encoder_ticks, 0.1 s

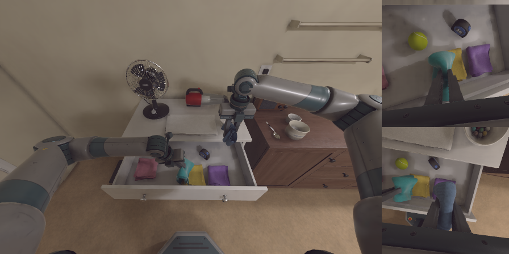R joints 87 41 -81 115 91 -97 74, 541 -179 340, 0 0 -100, 1 -100 0, 23. L joints 63 36 -90 124 52 -70 88, 490 48 149, 19 -33 -93, -8 -95 32, 12. Torso joints 749. Base. Head 0 44. Camera 138 0 785, 72 0 -70, 0 -100 0
3035,2509,1128,3360,3079,943,2889,23,2770,2462,1026,3464,2641,1253,3046,12,749,0,0,2048,2047,2548

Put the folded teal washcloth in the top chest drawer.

3035,2509,1128,3360,3079,943,2889,22,2744,2493,1021,3452,2626,1298,3013,8,749,0,0,2048,2047,2549
